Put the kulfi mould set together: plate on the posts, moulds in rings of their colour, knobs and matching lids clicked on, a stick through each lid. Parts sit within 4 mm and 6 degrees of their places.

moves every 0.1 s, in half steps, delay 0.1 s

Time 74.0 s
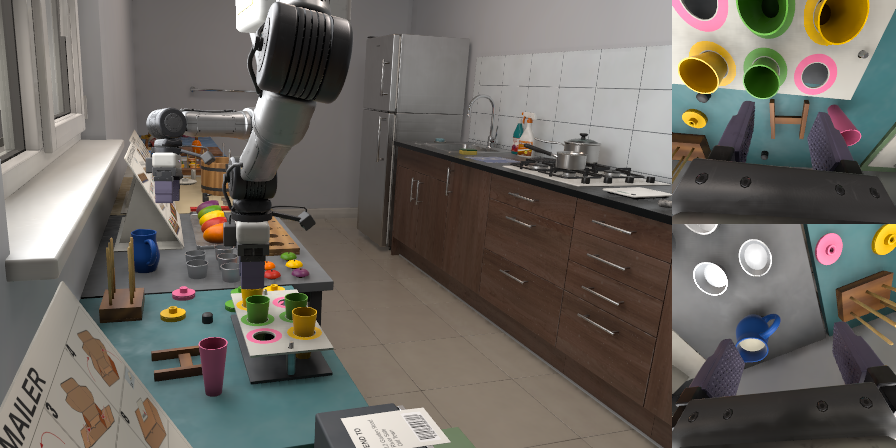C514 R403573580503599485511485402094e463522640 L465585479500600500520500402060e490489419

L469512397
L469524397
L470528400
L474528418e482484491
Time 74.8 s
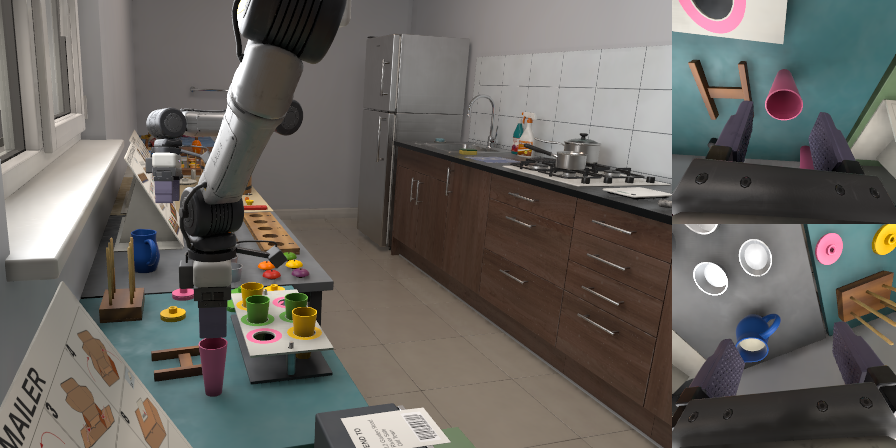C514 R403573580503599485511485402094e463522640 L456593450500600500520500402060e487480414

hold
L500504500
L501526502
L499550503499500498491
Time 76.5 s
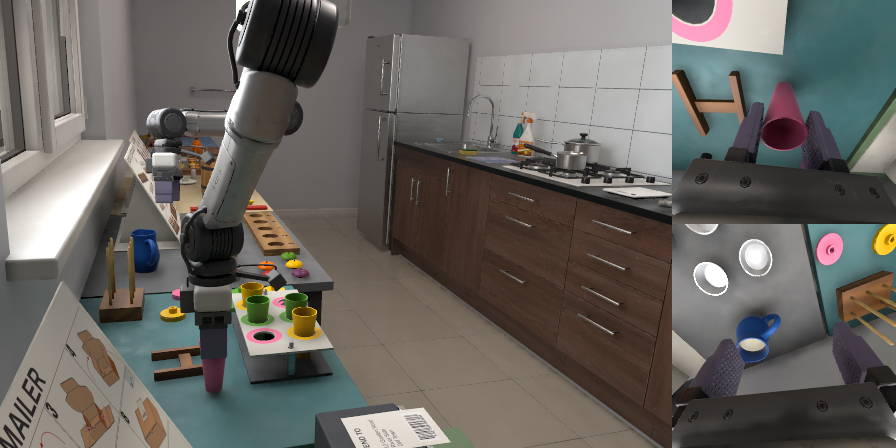C514 R403573580503599485511485402094e463522640 L456600451500600499520499402041e486486417

L526430536
L540438554
L547454567e522490495
L552472578
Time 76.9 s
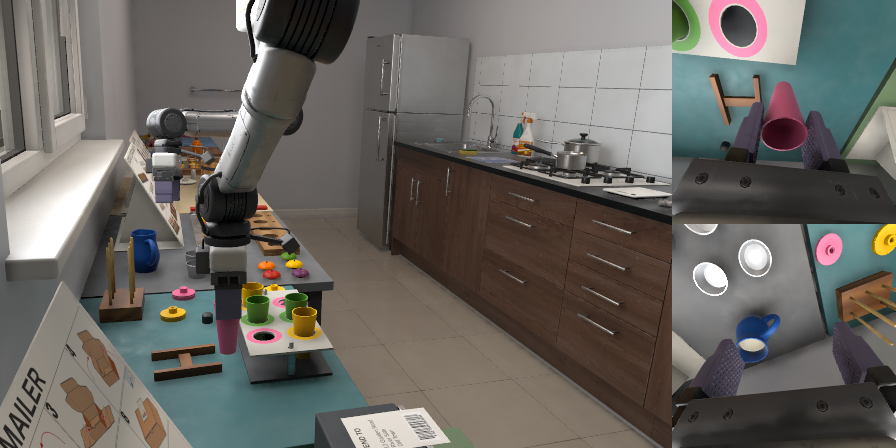C514 R403573580503599485511485402094e463522640 L463588461500600499520499402041e491480414

L554486577
L548500564
L534508548
L516508524
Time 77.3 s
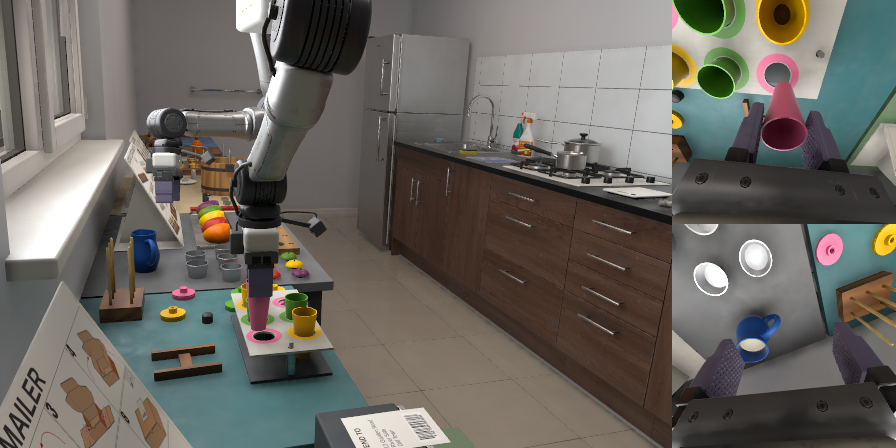C514 R403573580503599485511485402094e463522640 L473587474500600499520499402041e494485418

hold
hold
hold
L500526500
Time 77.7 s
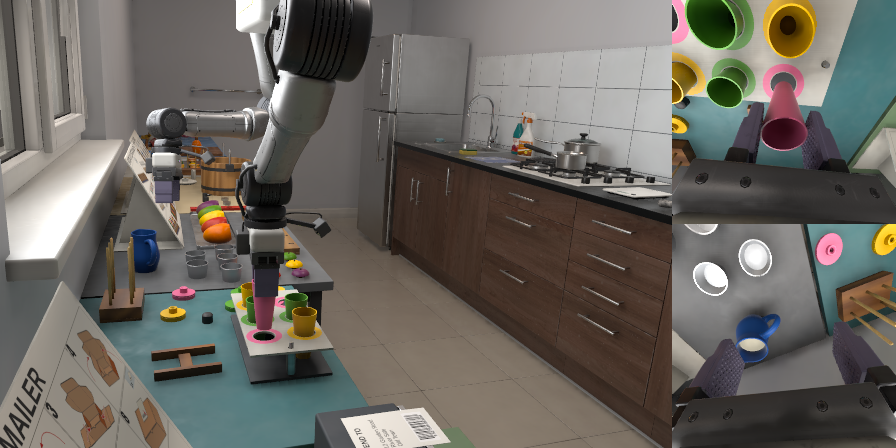C514 R403573580503599485511485402094e463522640 L473587475500600499520499402041e495486418

L500552500
L501564502
L500558500e486532521
L500542500
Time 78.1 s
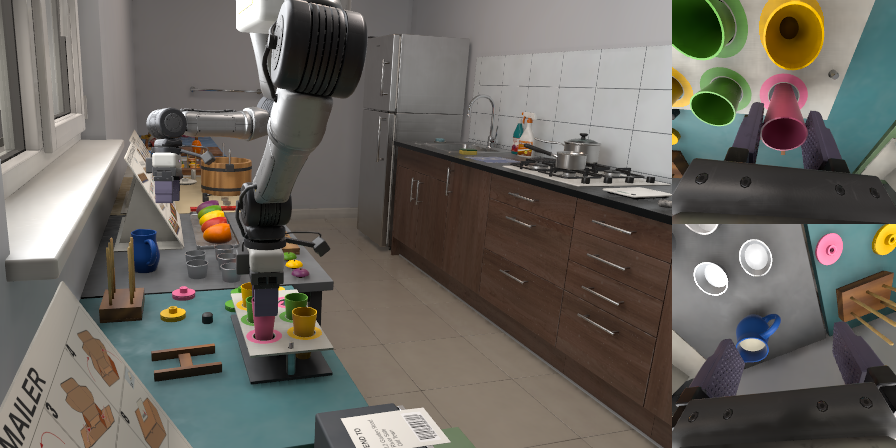C514 R403573580503599485511485402094e463522640 L473599475500600499520499402041e493493423

L499528498500500500513
L500514500
hold
hold
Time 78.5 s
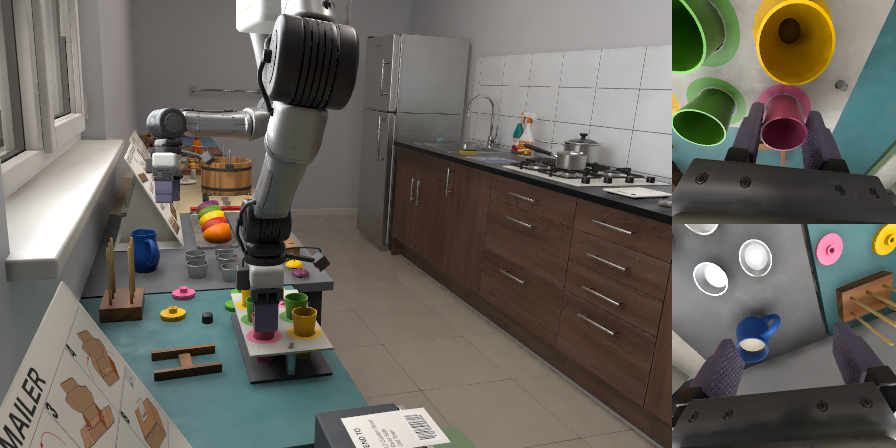C514 R403573580503599485511485402094e463522640 L473602475500600499520499402044e492495424

hold
hold
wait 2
L497476497501500502500
L491452490499500504500
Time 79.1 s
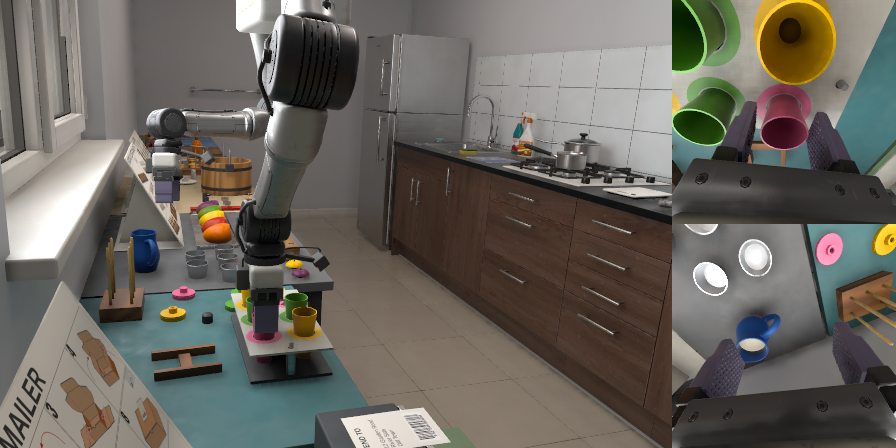C514 R403573580503599485511485402094e463522640 L473602475500600500520499402054e492494423

L473434469498500507500
L455432451499502509506
L439452433499502509500
L431476421499500509500
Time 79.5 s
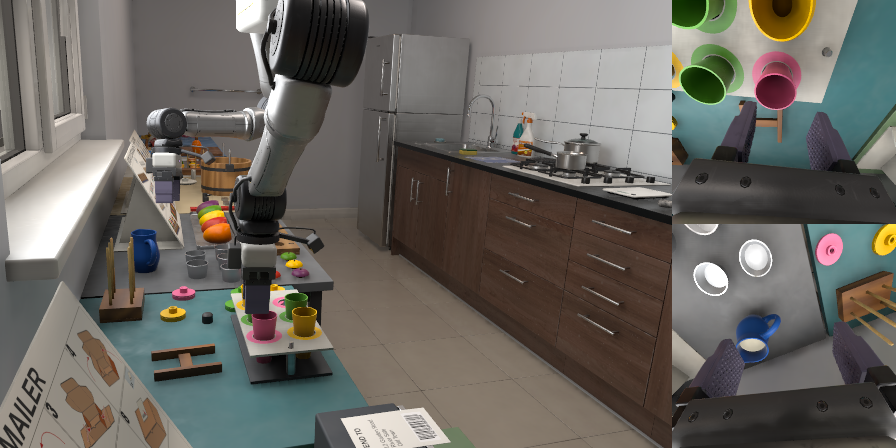C514 R403573580503599485511485402094e463522640 L467589468495600499520500402054e493483416

L425498417499500509500e477468480
L425508417499500509500e472478486
L423512416499500509500e472486490
L425512417499500509500e472490492
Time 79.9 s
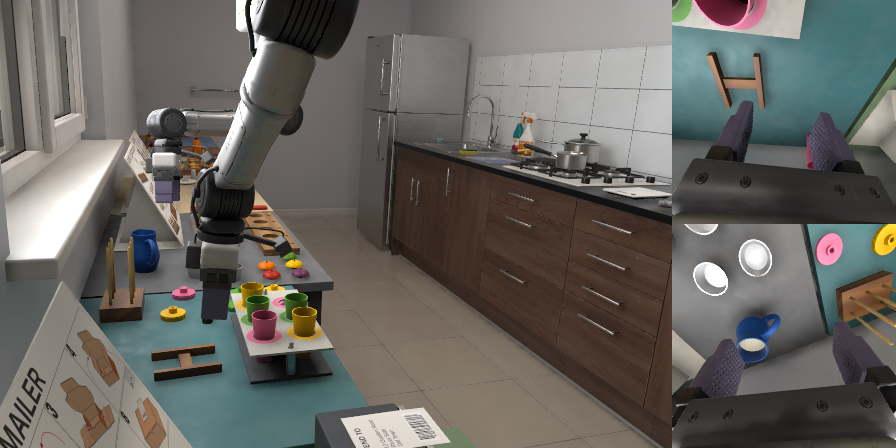C514 R403573580503599485511485402094e463522640 L452589451489599498520500402060e488478413

L425512417499500509500
L425514417499500509500
L423516417497500509500
L426516421497500509500
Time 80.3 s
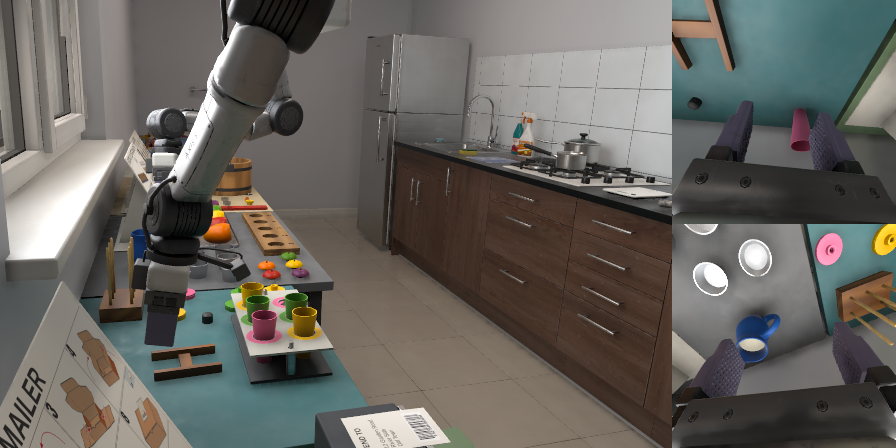C514 R403573580503599485511485402094e463522640 L436592433483599497520500402060e482478412

L438518438499500509500
L452520455
L474514479499500503500
L491504492
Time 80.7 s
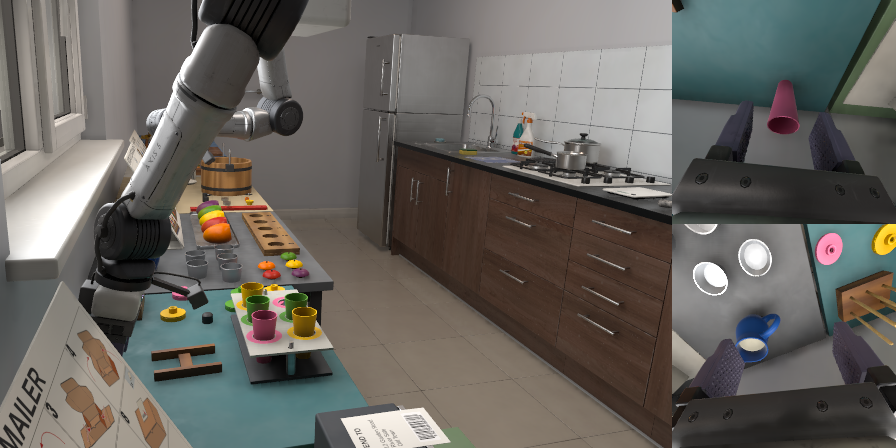C514 R403573580503599485511485402094e463522640 L424596421478598496520500402060e475480414

L502500499
hold
L496504501
L487522498
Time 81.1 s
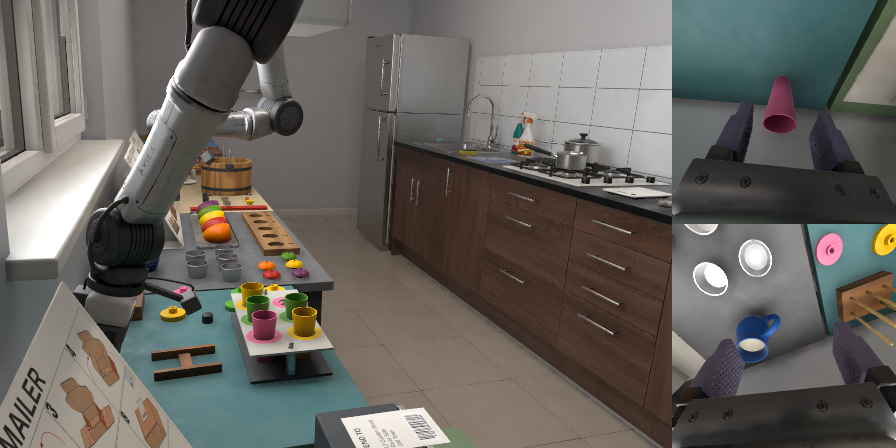C514 R403573580503599485511485402094e463522640 L424596421478597495520500402060e475480414

L475542495500500500491
L471546495e452532528
L476538497
L486520496
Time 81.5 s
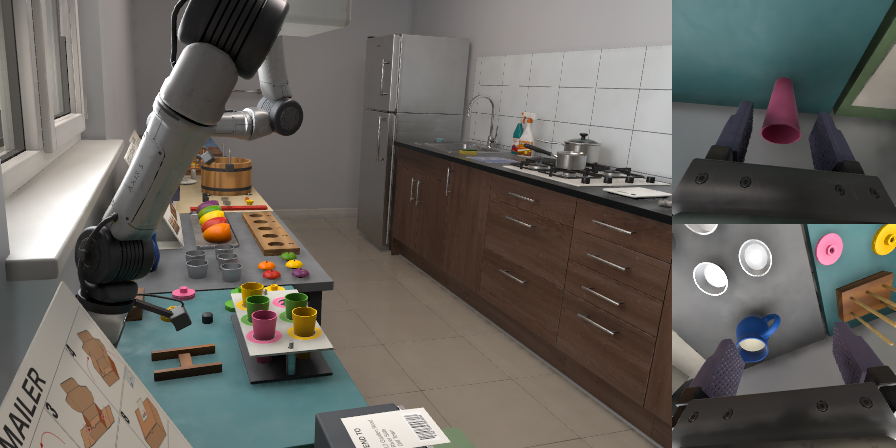C514 R403573580503599485511485402094e463522640 L419603420478597496519500402057e467486419

hold
hold
L502500499500498500487
hold
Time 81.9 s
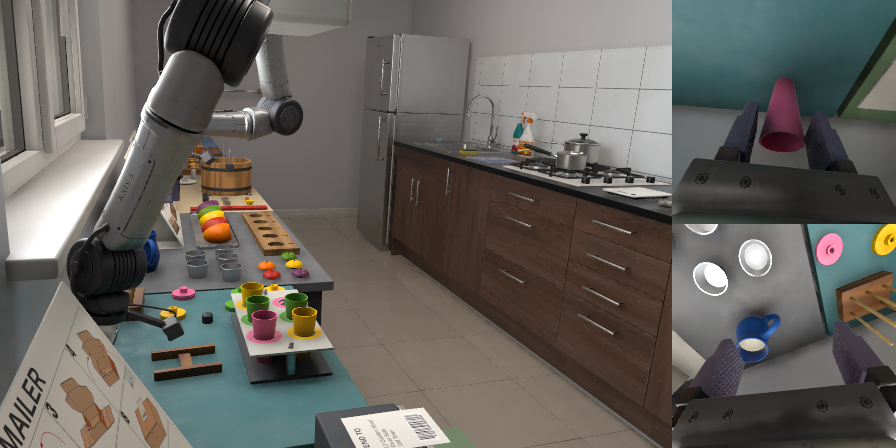C514 R403573580503599485511485402094e463522640 L418605420478597495520500402047e466487420

hold
hold
L503498501
L514482506500500500496
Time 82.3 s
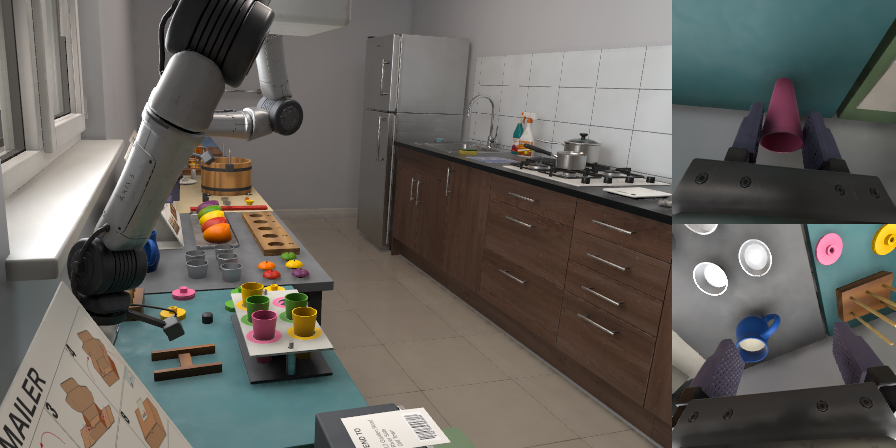C514 R403573580503599485511485402094e463522640 L419605420478597495520500402041e466487419

L530462514
L550446530
L561442552
L564448570
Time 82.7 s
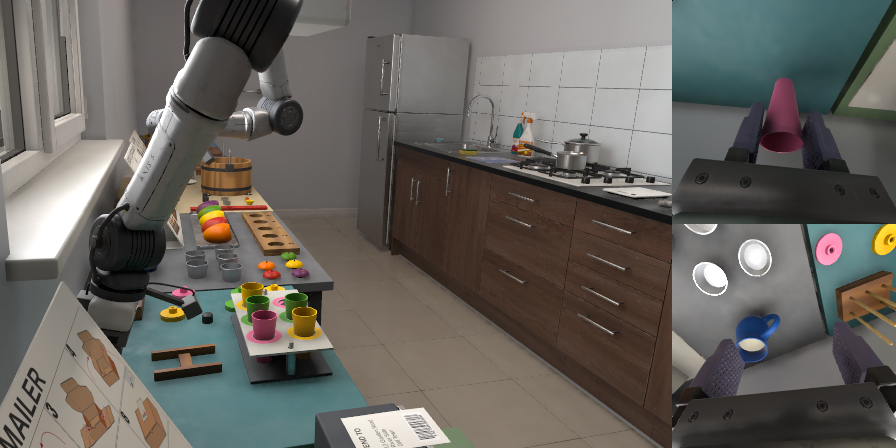C514 R403573580503599485511485402094e463522640 L427595426478597495520499402041e478481414

L562458581
L560468590
L560476596e532502502
L558480597
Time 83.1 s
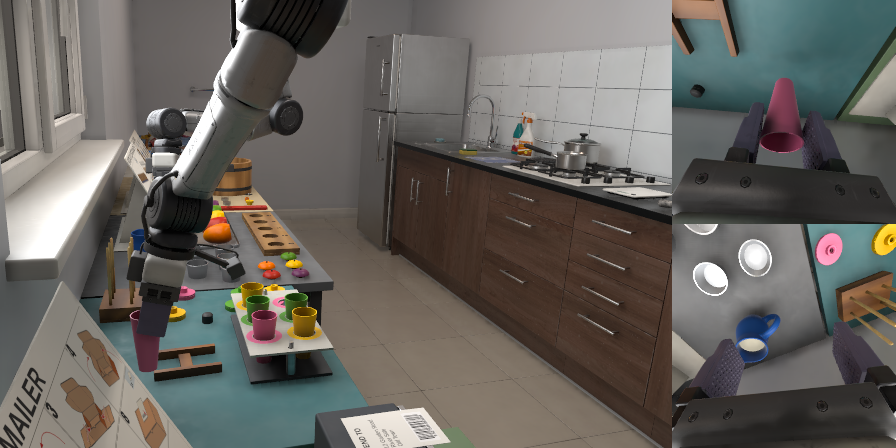C514 R403573580503599485511485402094e463522640 L440588444478597495520499402041e488478413

L556480596
L558482595
L558482595
L558480597
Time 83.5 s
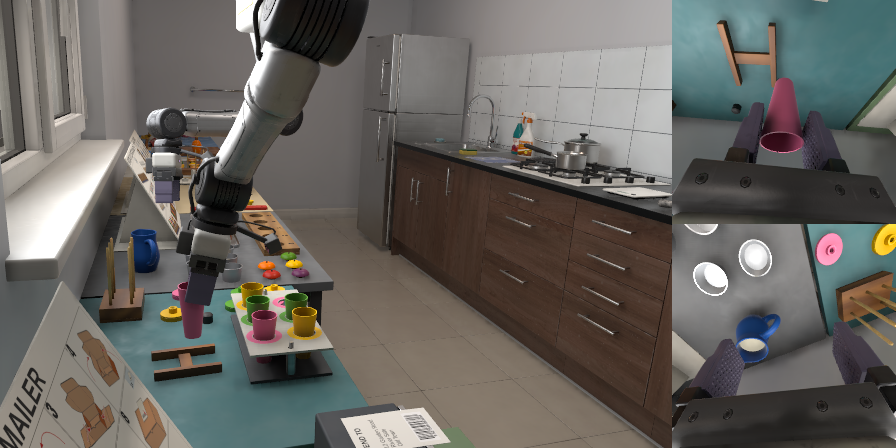C514 R403573580503599485511485402094e463522640 L451584463478597495520500402041e494482416

L558480597
L558482595e515536527
L558482595
L557480593
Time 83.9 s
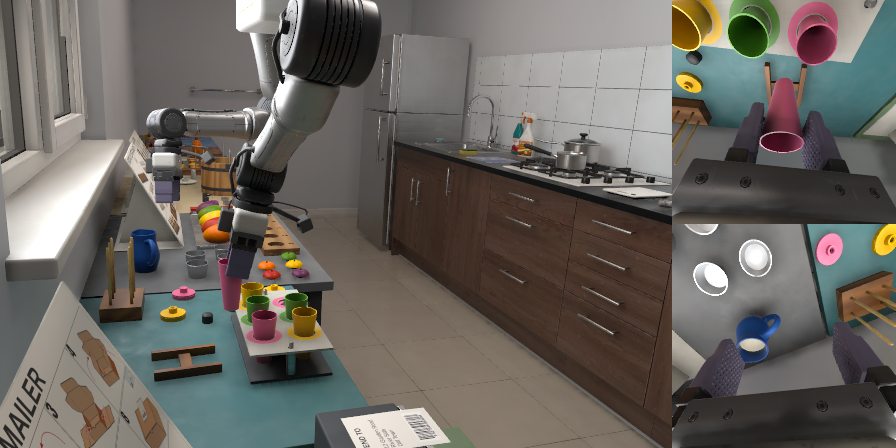C514 R403573580503599485511485402094e463522640 L463579483478597495520500402041e498490421

L560482594
L558486595
L556494596e520556557
L554518590
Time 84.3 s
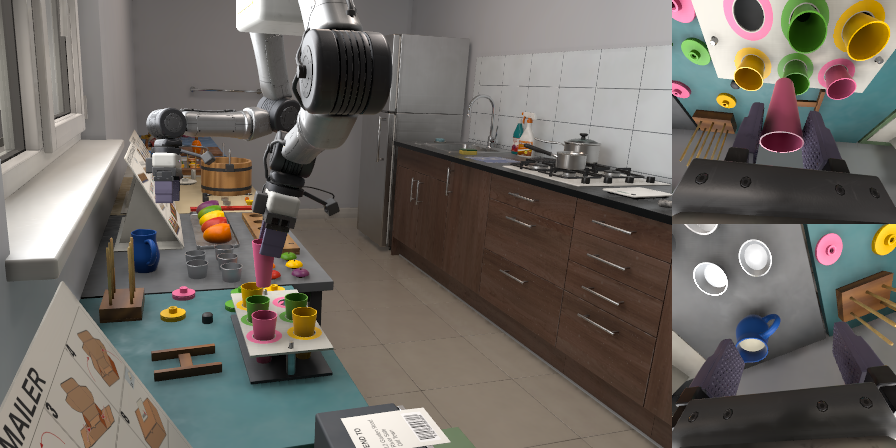C514 R403573580503599485511485402094e463522640 L475576503478597495520500402041e503500432

L548540577
L534554554
L517554528
L504534507
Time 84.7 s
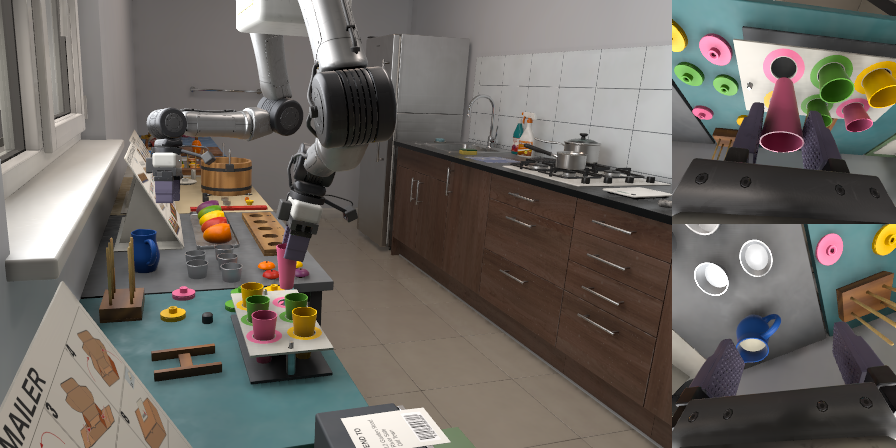C514 R403573580503599485511485402094e463522640 L482586515478597495520500402041e505509443

L500512500
hold
hold
L500526500e489506506
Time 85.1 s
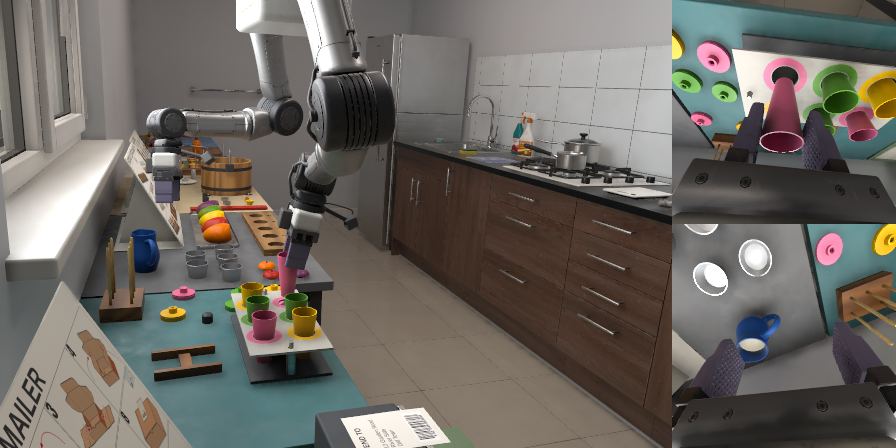C514 R403573580503599485511485402094e463522640 L482588515478597495520500402041e505509443

L502552499
L500564500
L500556500
L499542498
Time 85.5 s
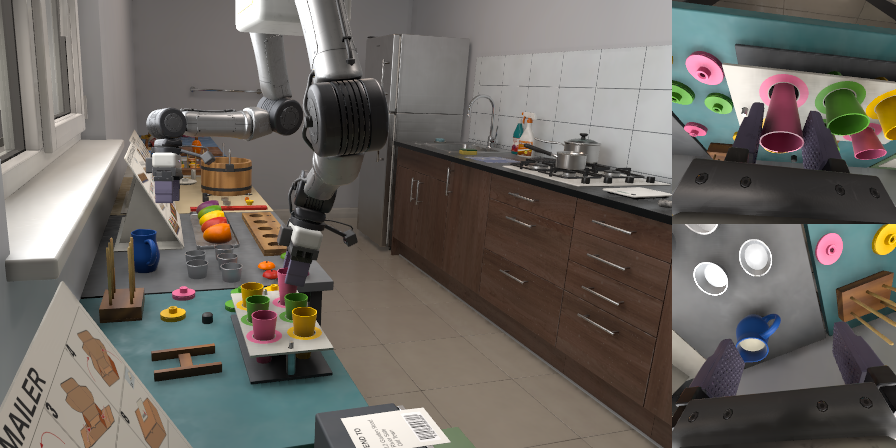C514 R403573580503599485511485402094e463522640 L482599515478597495520500402041e504512447

L499528498500502500513
L500514500
L501506502
hold
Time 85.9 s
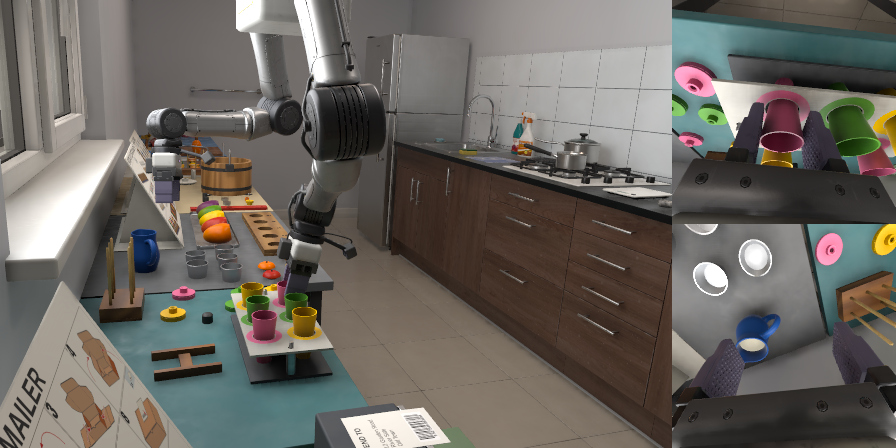C514 R403573580503599485511485402094e463522640 L482603515478597495520500402044e503513449

hold
hold
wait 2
L494476500501500497500
L482452502502500493500e486490477
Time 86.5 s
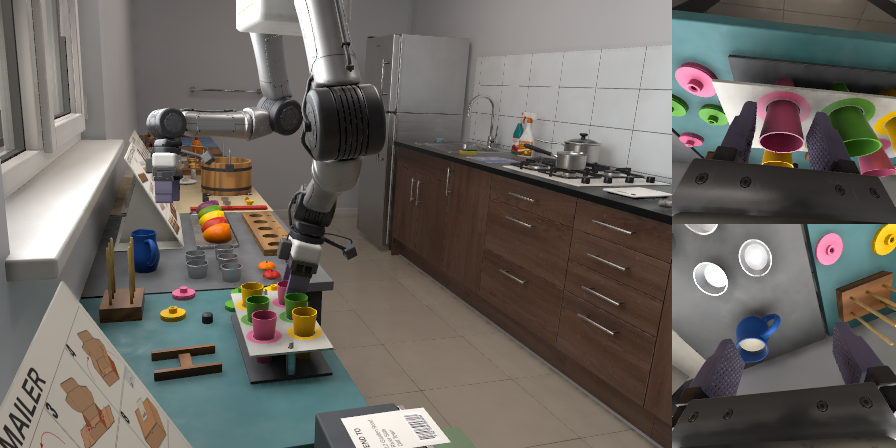C514 R403573580503599485511485402094e463522640 L482603515478597495520500402054e503513448

L452444501501500491500e467494475
L421454502501500489475e450502482
L397472508503500489500e436508497
L392494509503500489500e427514509
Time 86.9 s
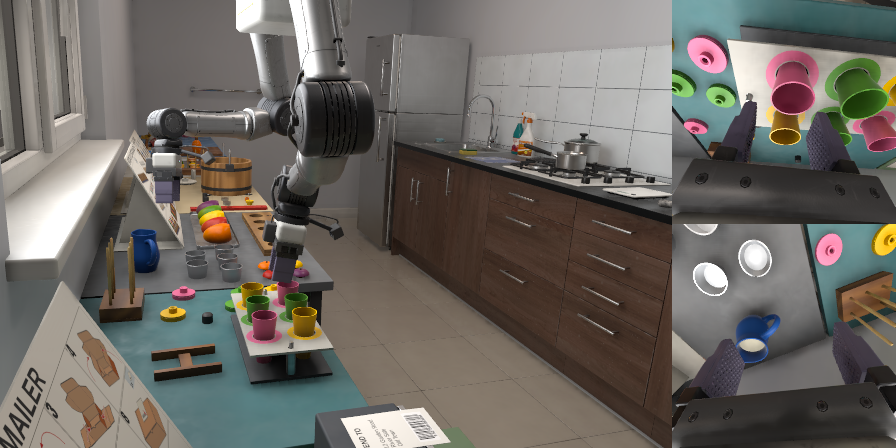C514 R403573580503599485511485402094e463522640 L471592515484599497520500402054e494513445

L389514508502500487500
L393528507502500487500
L403546506503500489500
L422564504503500489500
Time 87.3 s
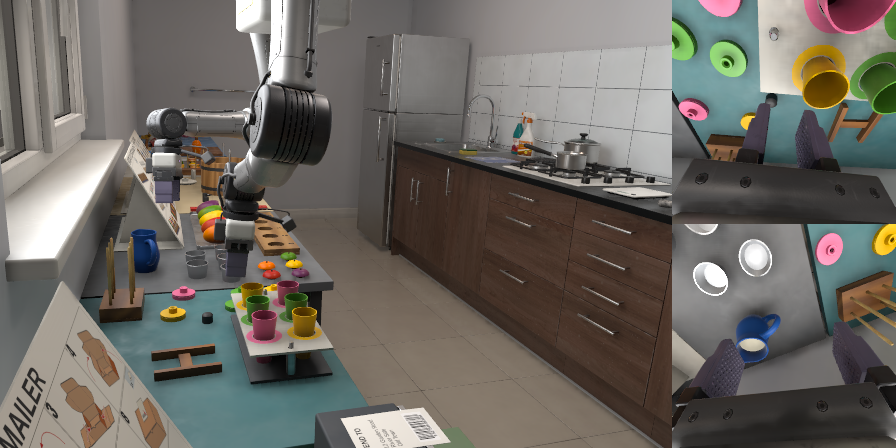C514 R403573580503599485511485402094e463522640 L448596517493600498520500402029e479517450

L451568503503500491500e451516537
L473560502502498493500
L491536499501500496500
hold
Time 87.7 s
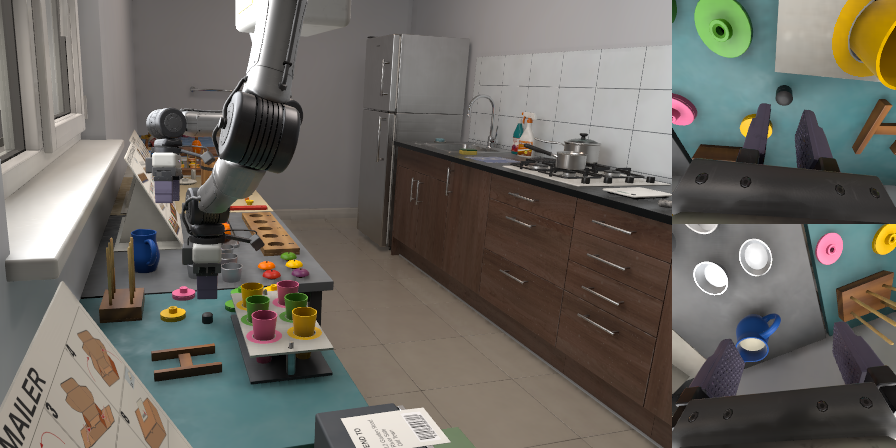C514 R403573580503599485511485402094e463522640 L439609517500600500520500402029e472520456

L502500499500500500500
L502500499
L503504501
L500524500
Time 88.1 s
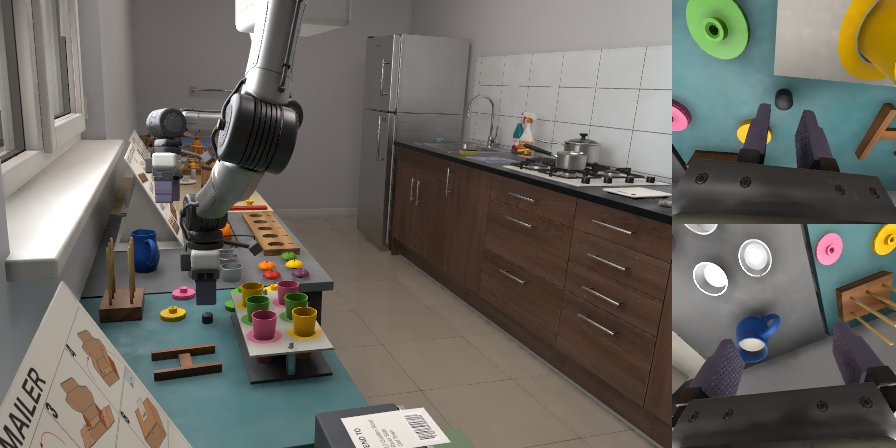C514 R403573580503599485511485402094e463522640 L439610517500600500520500402029e472520456

L502546499500500500496
L503552501
L503542501
L502524499
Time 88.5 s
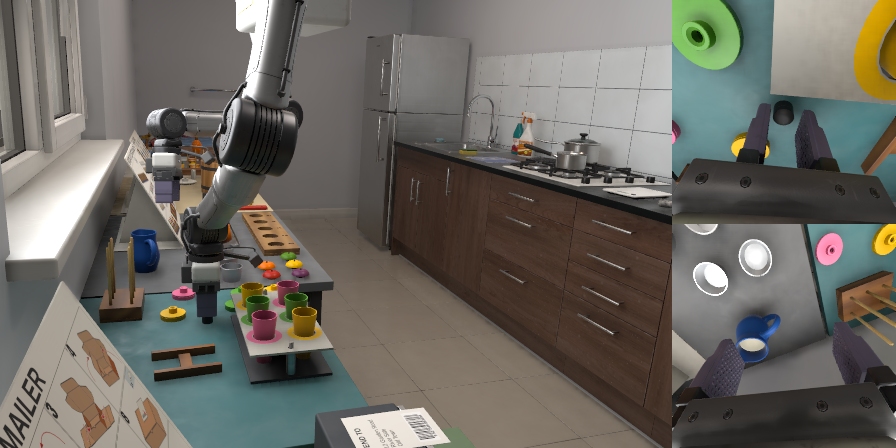C514 R403573580503599485511485402094e463522640 L439618517500600500520500402026e471522462

hold
hold
L499500498500500500486
hold
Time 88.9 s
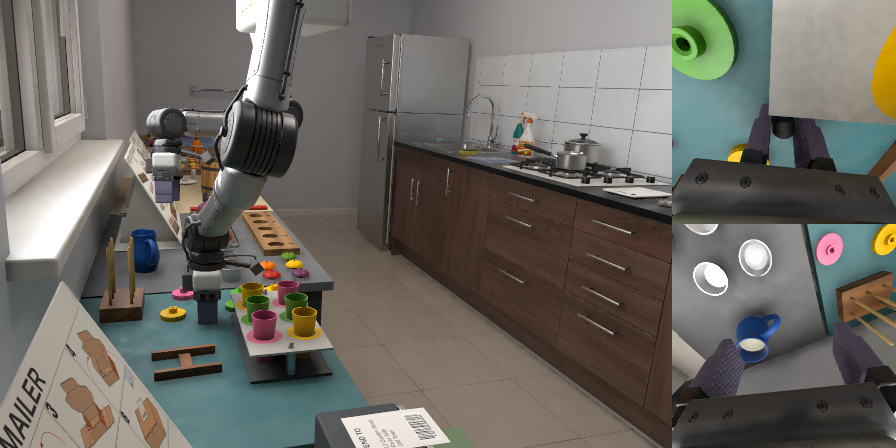C514 R403573580503599485511485402094e463522640 L440620517500600500520500402021e472522462

hold
L500500500
L500496500
L501476502500504500500
L505450503500506500500e498486469
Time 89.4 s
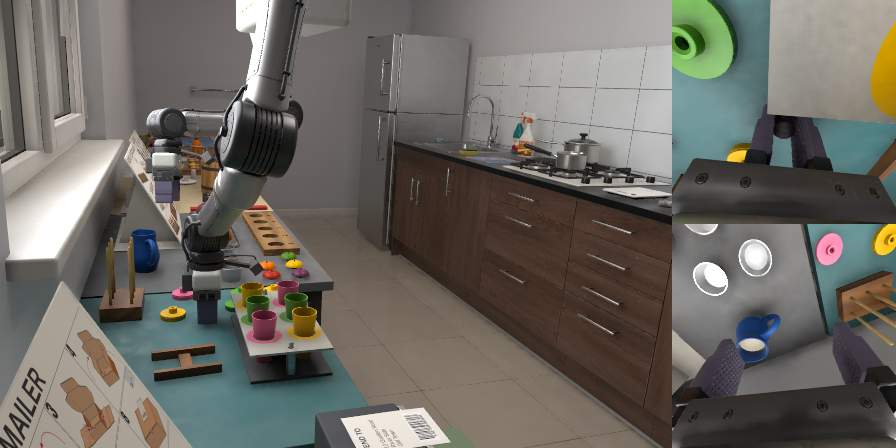C514 R403573580503599485511485402094e463522640 L440619517500600500520500402021e472522461

L517428513500512500500
L531418526500516500500
L554428544500518500500
L573446550500518500500
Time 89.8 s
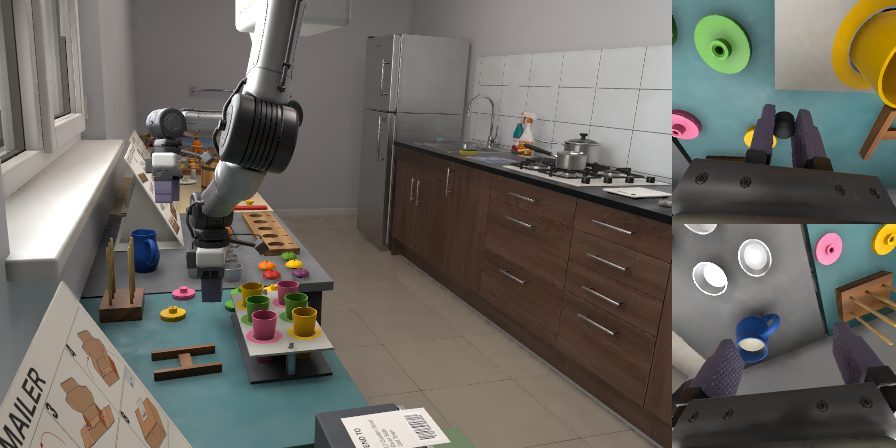C514 R403573580503599485511485402094e463522640 L444605521500600500511500401021e474519455

L590470532500518500500e534502495
L599486506500518500500e539496483
L585502490499516498500e537492484
L562510491499512498500e529494491
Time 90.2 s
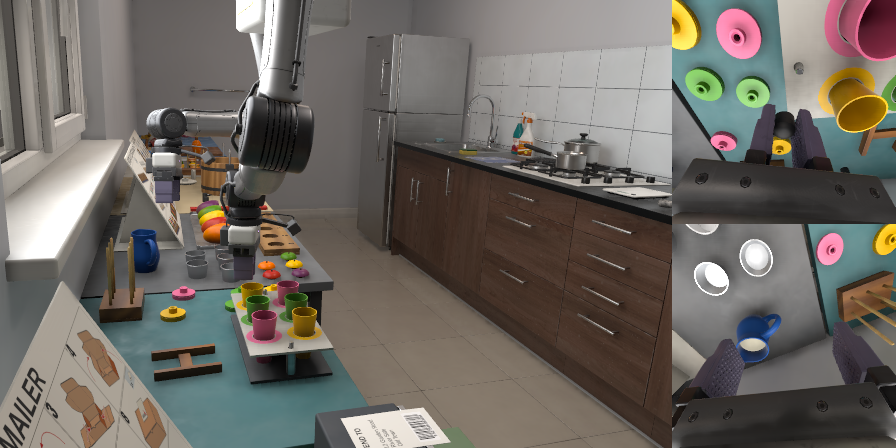C514 R403573580503599485511485402094e463522640 L462599525500600500498500400021e482519453

L532510496500506500500e514498498
hold
hold
hold
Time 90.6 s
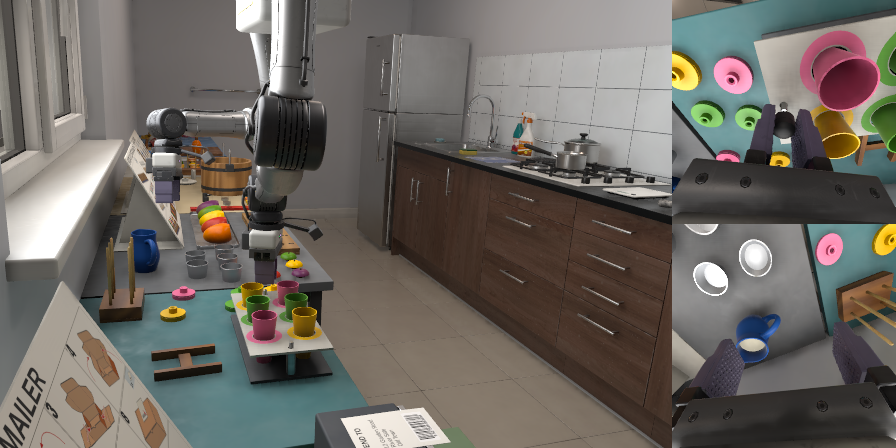C514 R403573580503599485511485402094e463522640 L468600525500600500494500400021e484518453

hold
hold
L500510500
L503518501
L503522501
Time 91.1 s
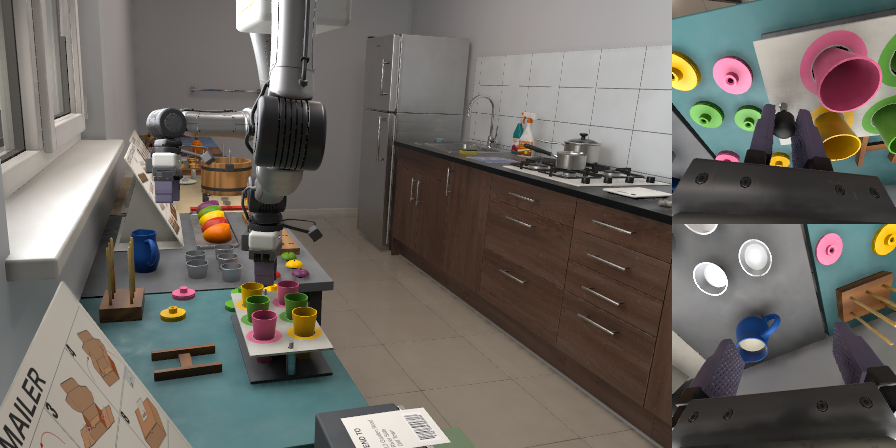C514 R403573580503599485511485402094e463522640 L468602525500600500494500400021e484519454

L503520501
L500518500
L500518500
L503518501
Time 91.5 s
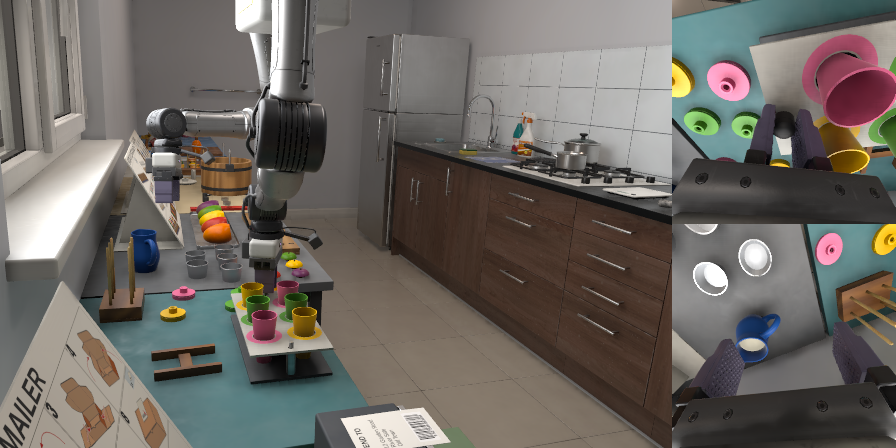C514 R403573580503599485511485402094e463522640 L468606525500600500494500400021e484520455

L503516501
L503514501
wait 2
L503508501
L503502501500500500510
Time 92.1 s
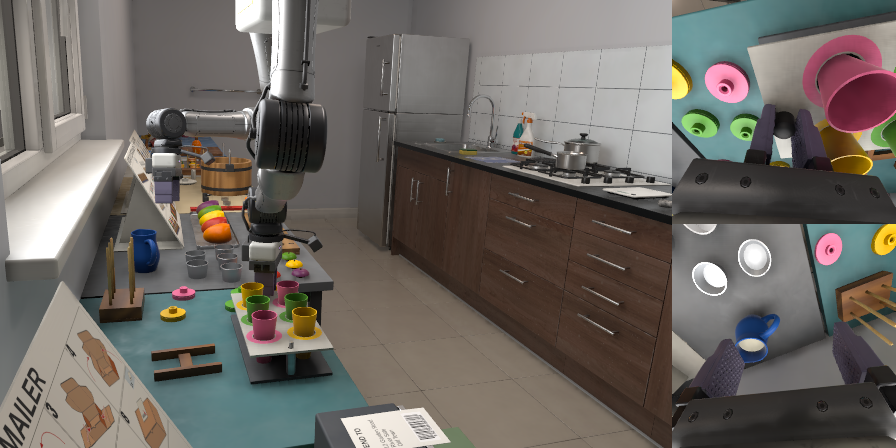C514 R403573580503599485511485402094e463522640 L468607525500600500494500400021e484520455

L503500501500500500509
hold
hold
hold
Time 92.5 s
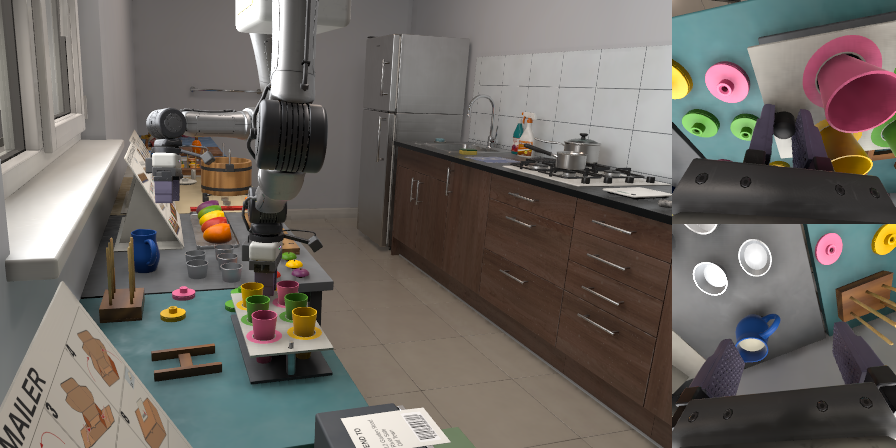C514 R403573580503599485511485402094e463522640 L468607525500600500494500400030e484520455

hold
L499496498
L497474499501498502500
L494450496501496504500
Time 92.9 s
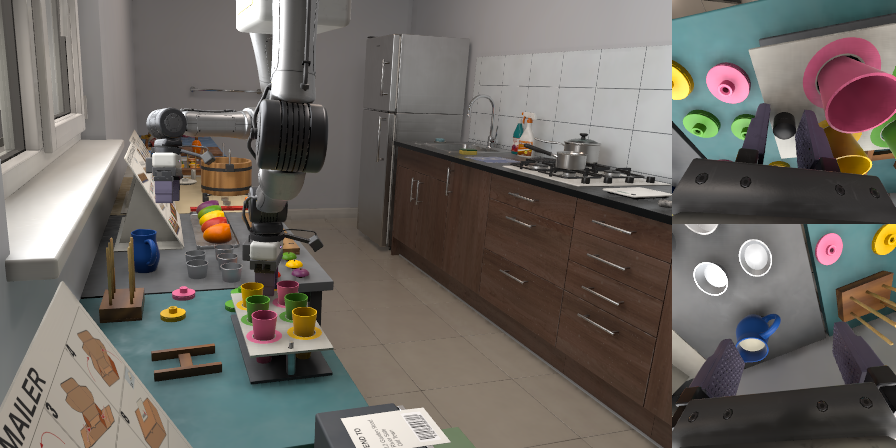C514 R403573580503599485511485402094e463522640 L468605525499600500495500400030e484519455

L480430483499494504500e498480461
L461424469500492506500e489474451
L434444450501490508500e480470450
L419478438501490508500e475470455
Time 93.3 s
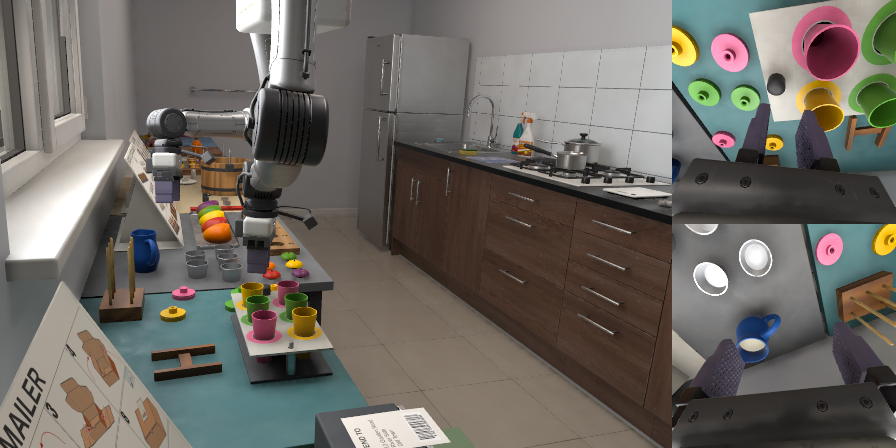C514 R403573580503599485511485402094e463522640 L461591519495600500500500400030e483514445

L411506432499492509500e471474463
L410520430499492509500e471478469
L412526429501490508500e471480476
L412528429501490508500e471482480
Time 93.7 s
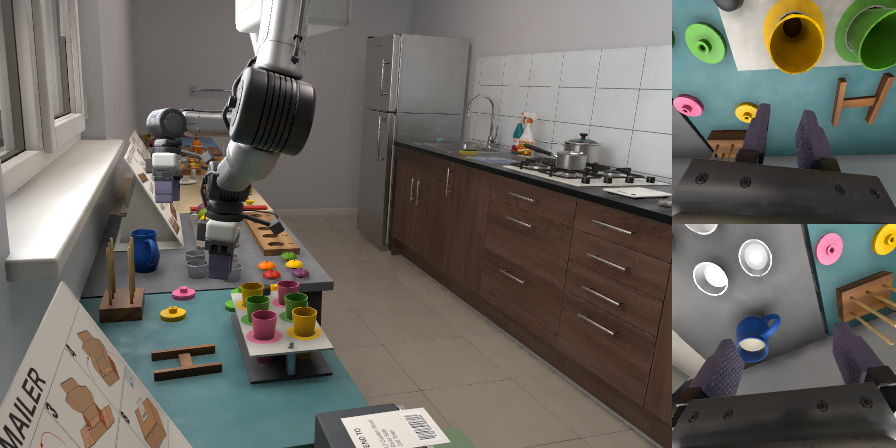C514 R403573580503599485511485402094e463522640 L443594504489599499506500400030e477509439

L413528431498492507500
L414528433498492507500
L413528431501490508500
L412530429501490508500
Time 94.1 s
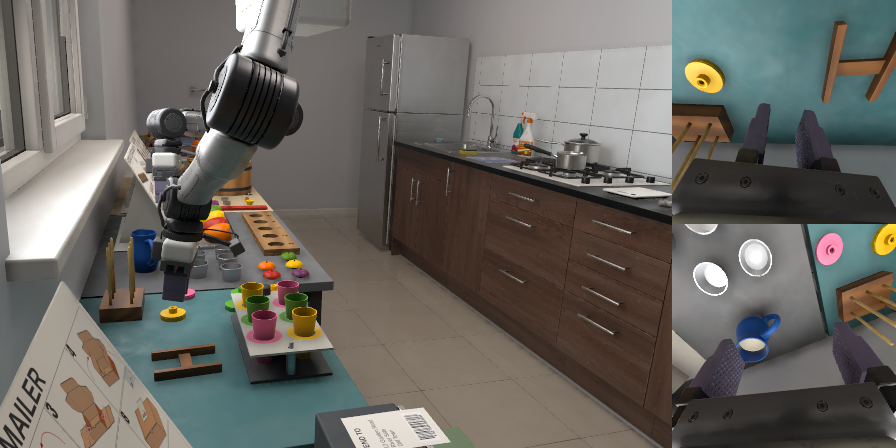C514 R403573580503599485511485402094e463522640 L425600490484599498513500401030e471507437

L413532431499492509500e461494502
L417532436499492509500e456498508
L433532448498492507500
L452530463499494504500
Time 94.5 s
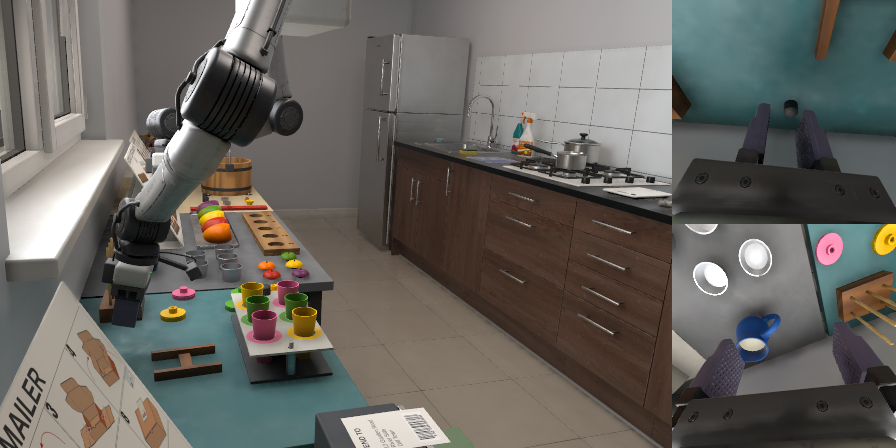C514 R403573580503599485511485402094e463522640 L408607477479598496519500402030e463507438

L476518483
L490506495
hold
hold
